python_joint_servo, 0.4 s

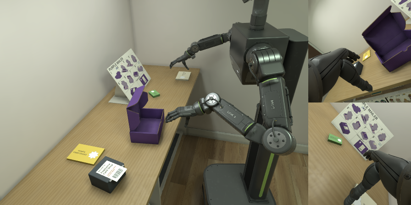R joints -53 66 35 100 74 -30 -2, 387 -538 931, 10 0 -99, 99 -5 10, 81, tips 12 -28 93, 17 106 93, 3 107 94, -10 107 91, -25 102 73. L joints -8 53 -27 142 -12 -63 62, 419 207 987, 43 -1 -90, -90 2 -43, 81, tips 12 9 103, 18 -86 105, 3 -88 105, -11 -88 103, -23 -86 87. Torso joints 816. Base. Camera 425 1057 1629, 9 -84 -53, -100 -7 -7
right.servo_j([-0.931, 1.159, 0.610, 1.745, 1.292, -0.518, -0.042])
right.gripper.move(0.081)
right.move_thumb(0.012, -0.028, 0.093)
right.move_index(0.017, 0.106, 0.093)
right.move_middle(0.003, 0.107, 0.094)
right.move_ring(-0.010, 0.107, 0.091)
right.move_little(-0.025, 0.102, 0.073)
left.servo_j([-0.144, 0.922, -0.471, 2.470, -0.215, -1.095, 1.074])
left.gripper.move(0.081)
left.move_thumb(0.012, 0.009, 0.103)
left.move_index(0.018, -0.086, 0.105)
left.move_middle(0.003, -0.088, 0.105)
left.move_ring(-0.011, -0.088, 0.103)
left.move_little(-0.023, -0.086, 0.087)
torso.move(0.816)
base.move(0.000, 0.000, 0.000)

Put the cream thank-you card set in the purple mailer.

right.servo_j([-0.764, 1.169, 0.586, 1.348, 1.577, -0.674, -0.390])
right.move_index(0.017, 0.106, 0.092)
left.servo_j([-0.145, 0.921, -0.473, 2.468, -0.218, -1.093, 1.075])
left.move_index(0.018, -0.087, 0.105)
left.move_ring(-0.011, -0.088, 0.102)
left.move_little(-0.024, -0.086, 0.087)
torso.move(0.817)
